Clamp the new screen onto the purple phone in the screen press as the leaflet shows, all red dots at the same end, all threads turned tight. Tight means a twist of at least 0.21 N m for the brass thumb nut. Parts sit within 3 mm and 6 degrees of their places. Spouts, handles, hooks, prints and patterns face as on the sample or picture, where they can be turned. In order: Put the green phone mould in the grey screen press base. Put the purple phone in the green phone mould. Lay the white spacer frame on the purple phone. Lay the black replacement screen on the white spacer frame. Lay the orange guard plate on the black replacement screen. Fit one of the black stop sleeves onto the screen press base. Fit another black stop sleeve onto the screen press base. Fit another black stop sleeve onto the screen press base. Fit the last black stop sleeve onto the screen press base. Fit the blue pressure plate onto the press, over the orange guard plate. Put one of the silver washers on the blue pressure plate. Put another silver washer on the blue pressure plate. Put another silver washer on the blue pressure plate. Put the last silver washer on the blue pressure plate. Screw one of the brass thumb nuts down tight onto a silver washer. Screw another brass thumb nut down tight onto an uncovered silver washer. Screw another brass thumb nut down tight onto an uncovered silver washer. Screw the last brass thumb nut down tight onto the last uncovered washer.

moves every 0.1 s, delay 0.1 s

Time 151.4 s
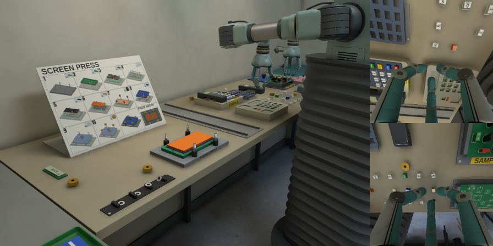C520 R646579672499600500595501530025t500480647i518510647m482510646e712507656 L594584619499600500600501494025t500520647i518490647m482490647e546523564

B506487486
B512474472
B518459458
B522449448
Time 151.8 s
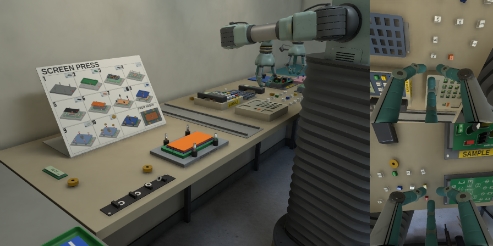C520 R657578677501600501597499524025t500480647i518510647m482510646e722507659 L601584628501600501599499489025t500520647i518490647m482490647e553523575

B524445444
B523447446
B520454453
B515465463
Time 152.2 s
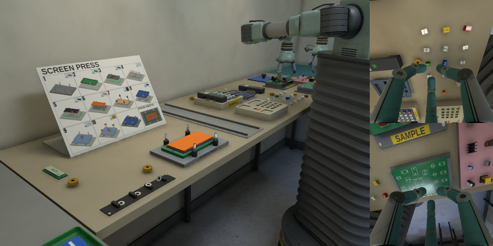C520 R699580700499600499600501508025t500480647i518510647m482510646e757507668 L637584660499600499596501473025t500520647i518490647m482490647e577523612

B509480477
B505491489
B508491488
B517481476
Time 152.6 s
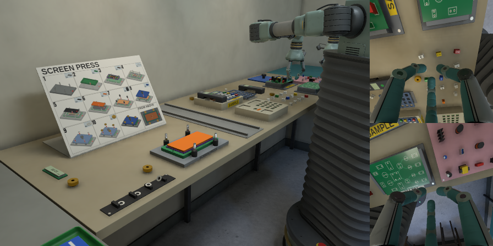C520 R713579703499600500600501503025t500480647i518510647m482510646e774507670 L648583668500600500594501467025t500520647i518490647m482490647e589523628

B527468461
B534459450
B537454445
B537454445
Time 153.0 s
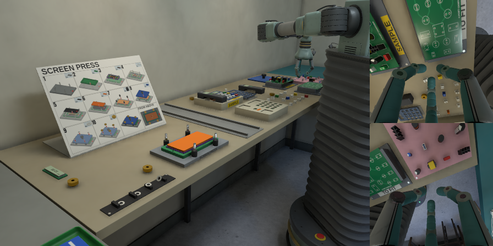C520 R741579716500600500600500490025t500480647i518510647m482510646e793507674 L672584688500600500590500456025t500520647i518490647m482490647e607523651

B533459451
B526469461
B516481475
B507492489
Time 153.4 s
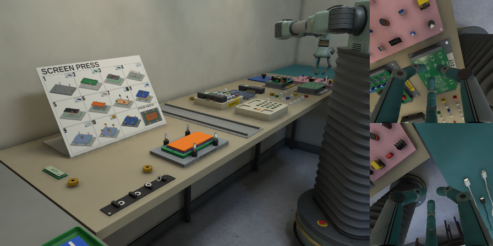C520 R776580725499600500597501477025t500480647i518510647m482510646e826507676 L704584707499600500583501444025t500520647i518490647m482490647e636523683

B507495491
B516490481
B528481467
B537474456
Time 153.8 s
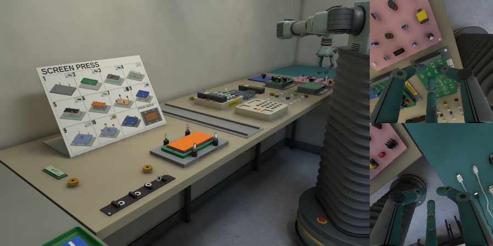C520 R781577725500600501596500473025t500480647i518510647m482510646e830507677 L708583710501600501581500441025t500520647i518490647m482490647e640523689

B543469449
B544468447
B542470450
B536474456
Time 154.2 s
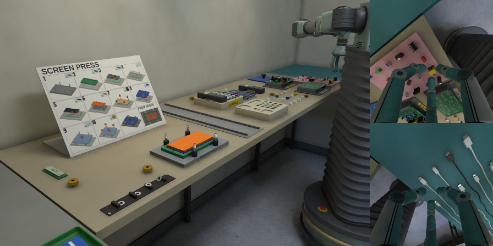C520 R817580735499600499591501459025t500480647i518510647m482510646e853507677 L743585731499600499571500430025t500520647i518490647m482490647e669523716

B528480465
B518487477
hold
hold
